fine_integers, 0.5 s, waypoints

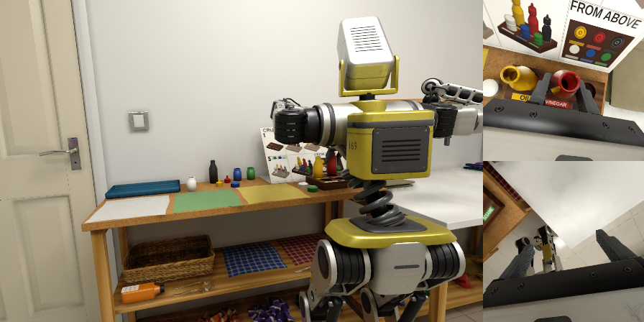R 260 -360 192, 0 0 -100, -26 -97 0, 110. L 482 -68 109, 56 12 -82, 20 -98 -1, 43. Base. Camera -730 395 301, 99 -3 -15, -4 -100 -4
25969,-35998,19232,-31134,4062,-34,11000,48160,-6778,10883,-29192,-2992,-9175,4284,0,0,0

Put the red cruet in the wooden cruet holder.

25968,-35996,19234,-31135,4059,-35,11000,48179,-6792,9601,-29189,-2991,-9181,3734,1,0,-2
